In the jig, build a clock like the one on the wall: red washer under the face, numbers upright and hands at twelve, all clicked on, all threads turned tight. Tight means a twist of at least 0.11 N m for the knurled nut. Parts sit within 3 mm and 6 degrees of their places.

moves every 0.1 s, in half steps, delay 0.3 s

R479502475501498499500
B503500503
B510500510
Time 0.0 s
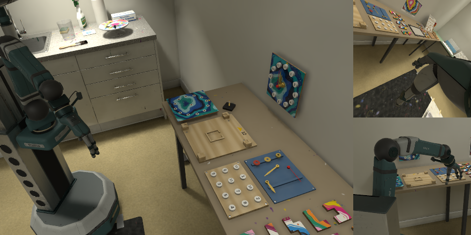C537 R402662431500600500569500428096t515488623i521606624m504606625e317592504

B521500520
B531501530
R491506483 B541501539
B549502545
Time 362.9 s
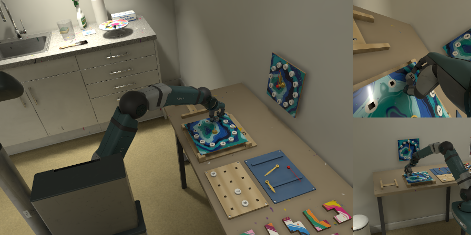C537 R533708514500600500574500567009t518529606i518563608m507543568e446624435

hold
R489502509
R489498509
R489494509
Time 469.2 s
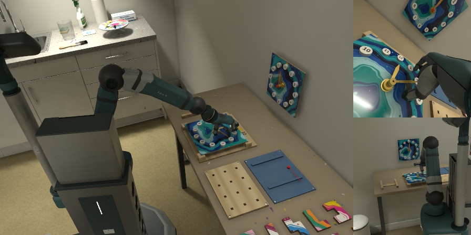C537 R540705483510600501599490513027t516518606i516576608m506543574e425611460

R507500498503496500500
R506500497
R506500497501496499500
R506500497500496500500
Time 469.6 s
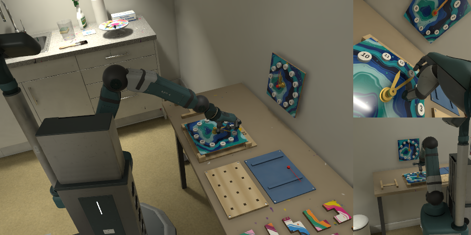C537 R543705487510599502598490515027t516518606i516576608m506543574e428612461

R504500496501496501500
R501500496
R498500493501498499500
R500500492501498499500
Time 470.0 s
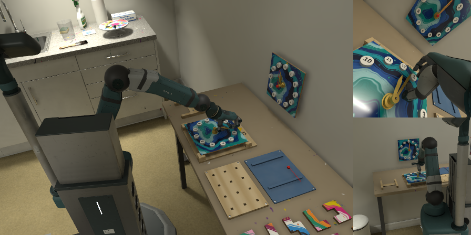C537 R544705490510599502598490517027t516518606i516576608m506543574e430613462

R501500490
R501500487500498500500
hold
hold
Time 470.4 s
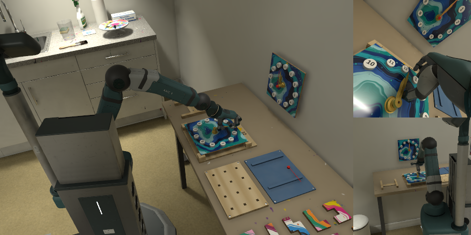C537 R544705492510599502598489519027t516518606i516576608m506543574e430613463

hold
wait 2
R499488480
R499478477501500501500
R487478479500498503500
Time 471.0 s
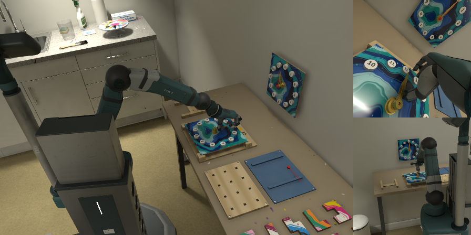C537 R545705492510599502598490519027t516518606i516576608m506543574e430613463

R473486483497496506500
R453494486496492510500
R442504486495490512500
R456508486496492510500
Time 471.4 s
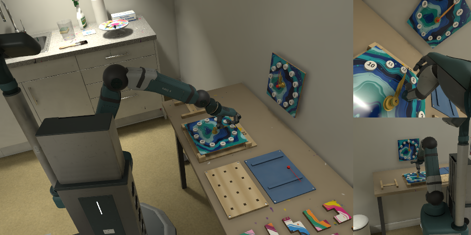C537 R543701492509600501598491520027t516518606i516576608m506543574e428612462

R477512487499494507500
R491510486499496504500
hold
hold
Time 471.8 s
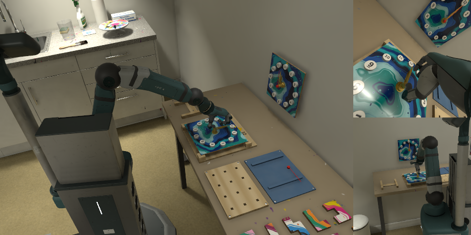C537 R533702492502600497597499525027t516518606i516576608m506543574e422610461

hold
hold
hold
R501502484
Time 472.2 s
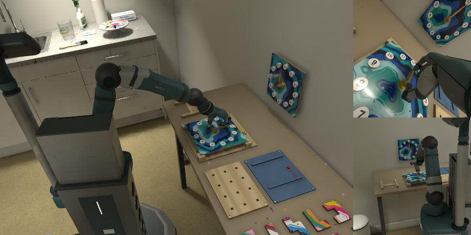C537 R532703492501600496597500526027t516518606i516576608m506543574e422610462

R501504484
R501506484
R501510484
R501512484
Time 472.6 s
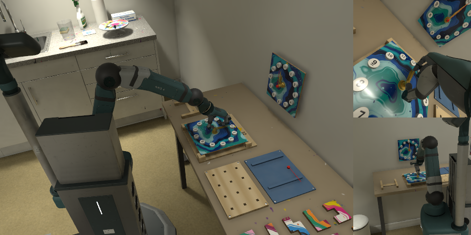C537 R532703492501600496597500526027t516518606i516576608m506543574e422610462

R501516484
R502516486t501499501
R502516486i500499500
hold
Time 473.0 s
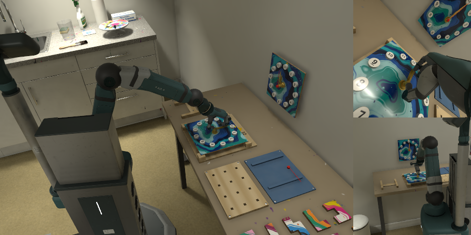C537 R532703492501600496597500526026t516518606i516576608m506543574e423610462

hold
hold
Rt499498501
Rt498497501
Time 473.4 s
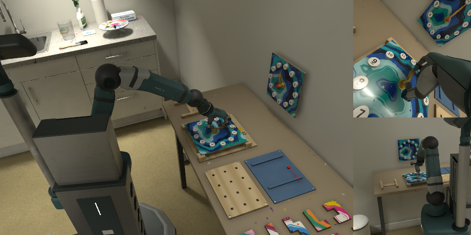C537 R532703492501600497596500526025t517519606i516576608m506543574e424611462

R503504491
R501492490t497497501i499500500
R501482484501502499500
R502476474501506499500t499500500
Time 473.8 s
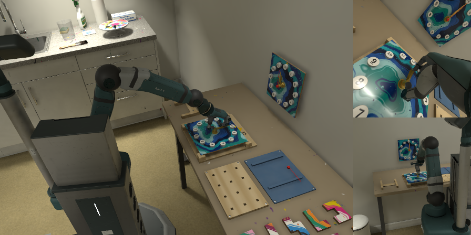C537 R532703491501600497596500526025t518519606i516575607m506543574e425611462

R511484450503510500500t500501499
R523490426503514500500
R539496405503516497500
R554504398501518499500
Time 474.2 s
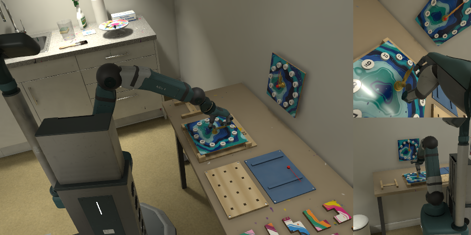C537 R534701490500600497597501523028t515517607i516575608m506543574e423611461

R559510393503518500500
R557510392503518500500
R554508389503518500500
R553504385501516499500
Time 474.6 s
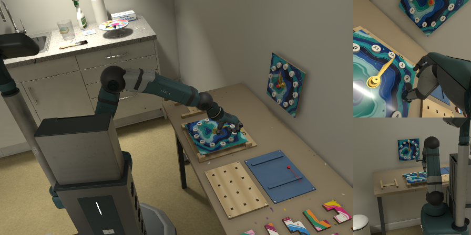C537 R543700474500600498599500510027t516517606i516575608m506543574e428612459

R550502382503516497500
R551506386503516497500
R551508386503514500500
R550506385503512500500
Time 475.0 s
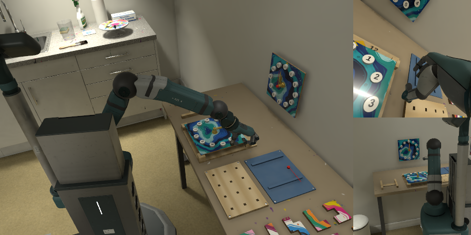C537 R556702456499600498600501497027t516517606i516575608m506543574e438617455

R548506384503512497500
R548508384503512497500
R546506387503512497500
R543506392504510498500
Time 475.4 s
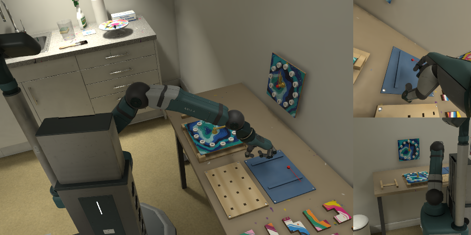C537 R568703437499600499599501485027t516517606i516575608m506543574e449625449

R529506410503508497500
R517506429503504497500
R503502450
hold
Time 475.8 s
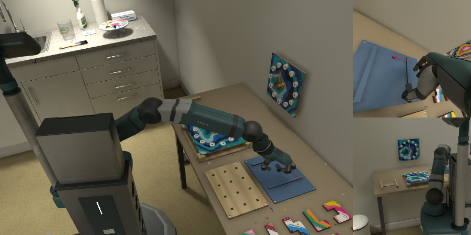C537 R580704420499600500597501475027t516517606i516575608m506543574e460637441

hold
hold
B500500501
B500500507
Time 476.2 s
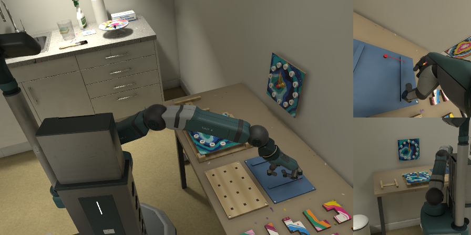C537 R583704415500600499596500473027t516517606i516575608m506543574e464643438

B500500520
B500500535
R489500479 B500500548
B500500558
B500500566
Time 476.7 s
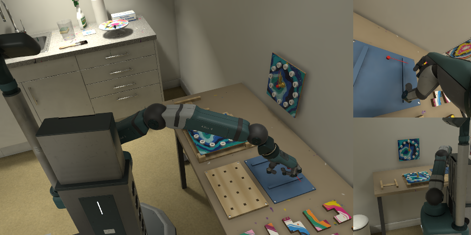C537 R584704420500600499597500476027t516517606i516575608m506543574e464643440

R490494496 B500500571
B501500575
R492502488 B500500574
B499500573
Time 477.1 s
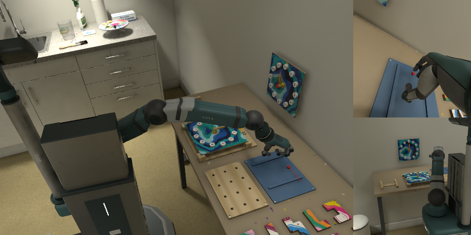C537 R585705448500600501600500493027t516517606i516575608m506543574e462642451

B500500565
B501500555
R492500500 B500500542
R492502506 B500500529
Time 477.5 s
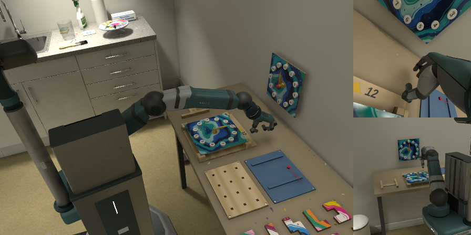C537 R579705488499600501599500515027t516517606i516575608m506543574e458641465

B500500515
R492500503 B495500504
B482500499
B466500498
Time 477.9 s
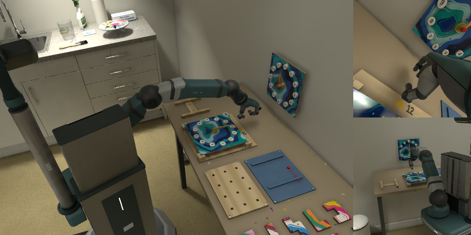C537 R571704512500600501596500529027t516517606i516575608m506543574e454640473

B456500498
B455500499
B465500499
B480500499
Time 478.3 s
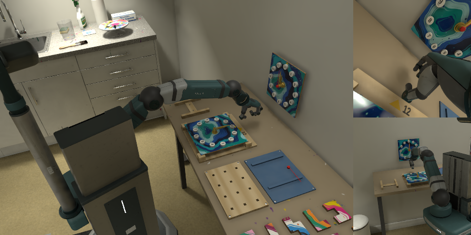C537 R574704507500600501596500529027t516517606i516575608m506543574e458640468

B494500495
B501500483
R490502505 B502500465
R493504502500502500500 B500500449
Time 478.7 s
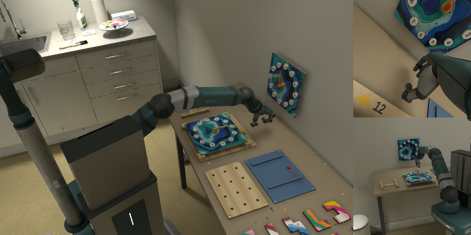C537 R584704494499600501596500529027t516517606i516575608m506543574e466640455

B499500439
B500500434
R497498494 B501500435
B500500438
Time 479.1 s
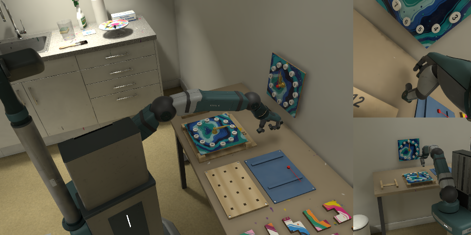C537 R589704478500600501598500520027t516517606i516575608m506543574e469640450

B499500448
B500500462
B500500479
R493500493
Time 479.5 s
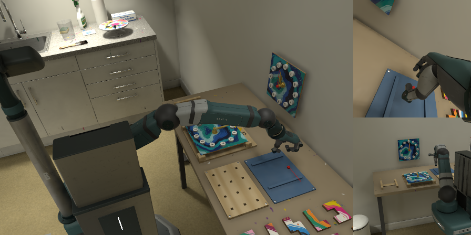C537 R596705443500600501600500499027t516517606i516575608m506543574e474641437

R491500495
hold
hold
hold
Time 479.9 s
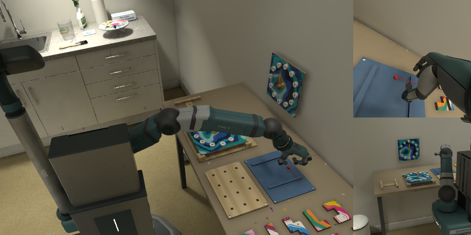C537 R597704430500600501600500492027t516517606i516575608m506543574e475641433

R491502492500498500500
hold
R491500492500498500500
hold
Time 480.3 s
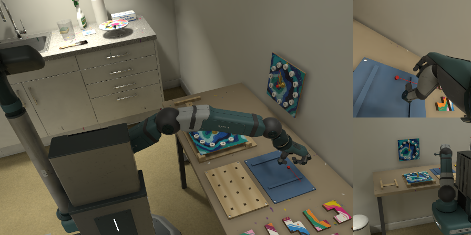C537 R597704430500600500600500492027t516517606i516575608m506543574e475641433

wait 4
R490502493
R486502495
R486502495
hold
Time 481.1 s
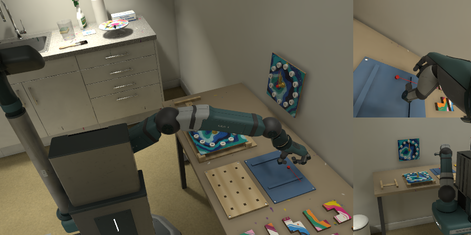C537 R597704430500600500600500493027t516517606i516575608m506543574e475641433

hold
hold
hold
hold
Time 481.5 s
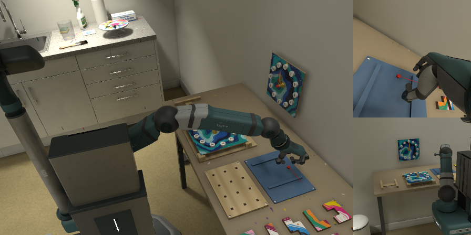C537 R596705431500600500600500493027t516517606i516575608m506543574e474639433

R497520500501498499500t501505500i501495500
R499538510501496499500
R502546513i501495500
R500542508500496500500i500495500
R497538503t500501500i500496500
R496530499t500498500i500499500
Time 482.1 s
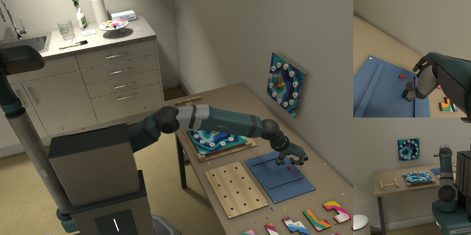C537 R596709433500600500600500494022t516521606i517572608m506543574e475641434

R494518495t500499500i500499500m500500499
Rt501504500m499500500
Rm500500501
Rm500500501
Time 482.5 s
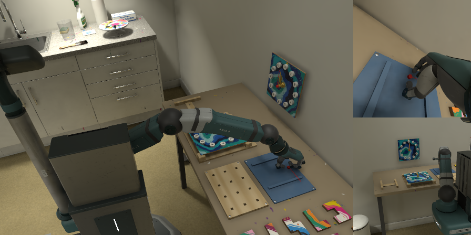C537 R597716435500600500600500496018t517522606i517568608m506543574e477644435

Rt500499500i500499500m500500499
Rt499499500i500498500m500500498
Rm500500498
R496500493i500499500m500500498
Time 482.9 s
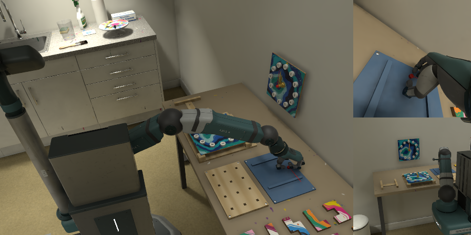C537 R597717435500600500600500496015t517525606i517567607m506543573e477644435

hold
Rt501502500i500501500m500500502
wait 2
Rt500505500i500495500
Rt500505500i500495500
hold
Rt500503500i500495500
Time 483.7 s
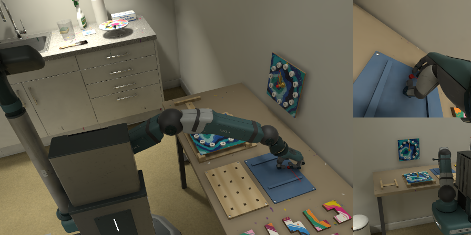C537 R597717436500600500600500496013t517526606i517567607m506543574e477644435

Ri500495500
Rt500498500i501495500
Rt500496500i501495500
Ri501495500
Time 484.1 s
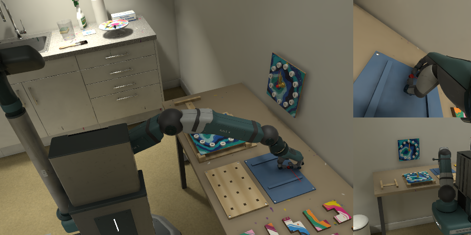C537 R597717436500600500600500496006t517531607i518562608m506543574e477644435

Ri500495500
Ri500495500
R493502493t500502499i500500499m500500499
Rm500500498
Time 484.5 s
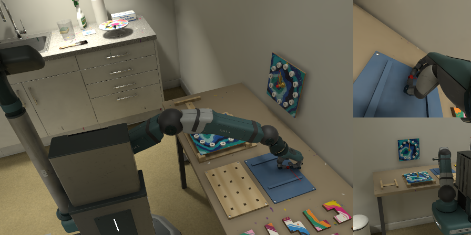C537 R597717436500600500600500496005t517529607i519556608m506543574e477644435

Rt500503499i500500499
hold
Rm500500499
hold
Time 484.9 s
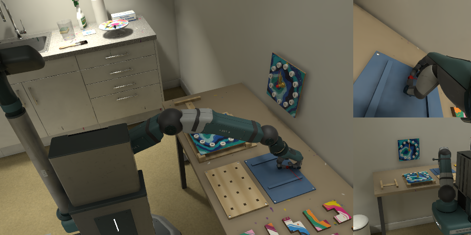C537 R597717436500600500600500496004t517529606i519554607m506543573e477644435

hold
R494484492
R494462492
R491438495
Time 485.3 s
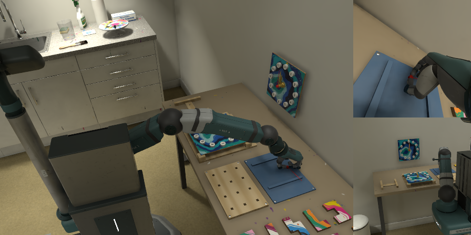C537 R597717436500600500600500496003t517531606i519554608m506543572e477644435

R483426501501498499500
R462440520501496499500
R438464538500492500500
R421484552500490500500
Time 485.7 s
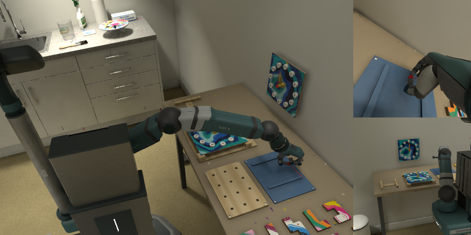C537 R597710436500600500600500496003t517531606i519554608m506543572e475642435

R413494561501488501500
R409500565501486501500
R407500567501486501500
R407500567501486501500
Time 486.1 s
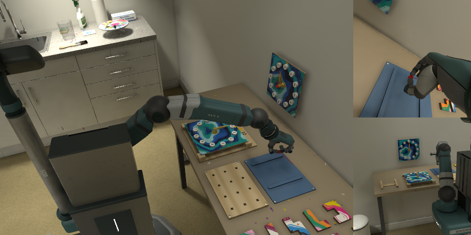C537 R586701444501600500600499501003t517531606i519554608m506543572e465629438

R409500568501484501500
R410500570499484501500
R409500571499482501500
R411500572501482501500
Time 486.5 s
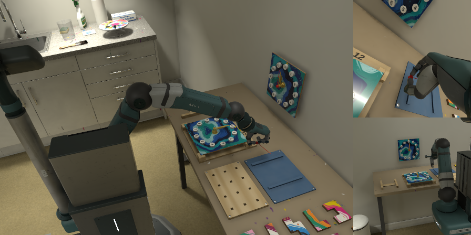C537 R567700459501600500599499511003t517531606i519554608m506543572e449618442

R409500574501482501500
R411498575501482501500
R415498571499482501500
R431500559499484501500
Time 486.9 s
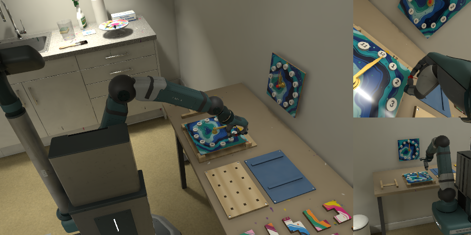C537 R548700474501600499597499523003t517531606i519554608m506543572e436612444

R448500544500488500500
R468502528
R486500515
hold
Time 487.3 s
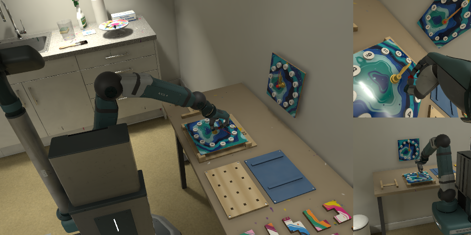C537 R531700487501600499593500536003t517531606i519554608m506543572e425608444

hold
hold
hold
R495500506
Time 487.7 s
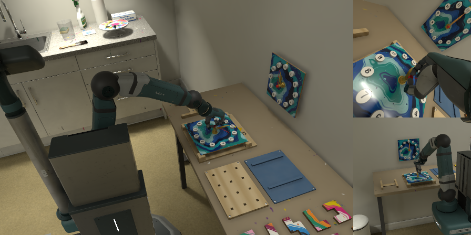C537 R528700490501600500592500539003t517531606i519554608m506543572e423608444

R496500510500500500500
R498500511
hold
R495500506500500500500
hold
